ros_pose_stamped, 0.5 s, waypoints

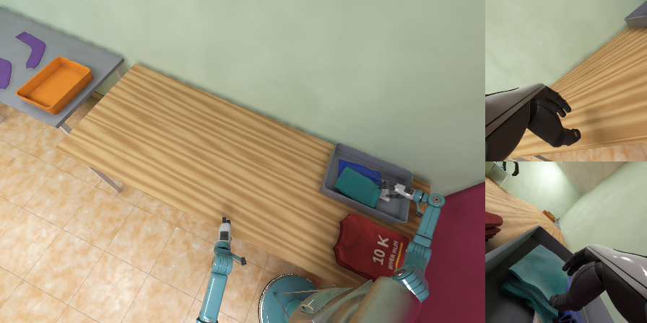R 396 -622 96, 37 19 -91, 81 41 42, 52, tips 15 13 124, 21 81 125, 4 80 125. L 578 249 162, 23 -12 -97, -86 43 -26, 37, tips 15 -21 124, 21 -73 126, 4 -73 125. Base. Camera 403 354 1296, 36 -26 -90, -45 -89 8
right_pose: {position: {x: 0.3957, y: -0.6224, z: 0.0961}, orientation: {x: 0.513, y: 0.831, z: 0.183, w: 0.113}}
right_gripper: {position: 0.0523}
right_thumb: {thumb_x: 0.0150, thumb_y: 0.0131, thumb_z: 0.1244}
right_index: {index_x: 0.0212, index_y: 0.0805, index_z: 0.1253}
right_middle: {middle_x: 0.0043, middle_y: 0.0804, middle_z: 0.1253}
left_pose: {position: {x: 0.5779, y: 0.2486, z: 0.1624}, orientation: {x: -0.521, y: 0.843, z: -0.111, w: 0.069}}
left_gripper: {position: 0.0367}
left_thumb: {thumb_x: 0.0151, thumb_y: -0.0209, thumb_z: 0.1243}
left_index: {index_x: 0.0210, index_y: -0.0726, index_z: 0.1255}
left_middle: {middle_x: 0.0044, middle_y: -0.0726, middle_z: 0.1249}
base: {forward: 0.0000, left: 0.0000, turn_left: 0.000}

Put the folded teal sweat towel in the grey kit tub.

right_pose: {position: {x: 0.3615, y: -0.5837, z: 0.1647}, orientation: {x: 0.595, y: 0.789, z: 0.122, w: 0.092}}
right_gripper: {position: 0.0533}
right_thumb: {thumb_x: 0.0149, thumb_y: 0.0132, thumb_z: 0.1244}
right_middle: {middle_x: 0.0041, middle_y: 0.0807, middle_z: 0.1257}
left_gripper: {position: 0.0368}
left_thumb: {thumb_x: 0.0153, thumb_y: -0.0207, thumb_z: 0.1243}
left_index: {index_x: 0.0210, index_y: -0.0727, index_z: 0.1255}
left_middle: {middle_x: 0.0044, middle_y: -0.0727, middle_z: 0.1248}
